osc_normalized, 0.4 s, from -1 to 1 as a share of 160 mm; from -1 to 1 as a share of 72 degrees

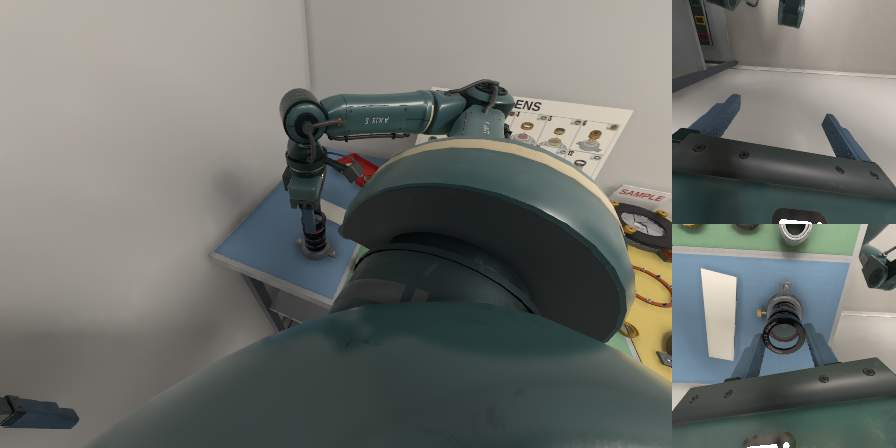R 294 -328 962, 0 0 -100, -43 90 0, 53. L 347 152 958, 1 1 -100, 0 100 1, 110. Base. Head -58 47. Camera 72 -67 1304, 36 -58 -73, -85 -53 0

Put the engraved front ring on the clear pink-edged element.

[0.001, 0.002, -0.022, 0.000, 0.000, 0.004, 0.21, 0.000, 0.000, 0.000, 0.000, 0.000, 0.000, -1.00, 0.000, 0.000, 0.000, 0.000, 0.000]
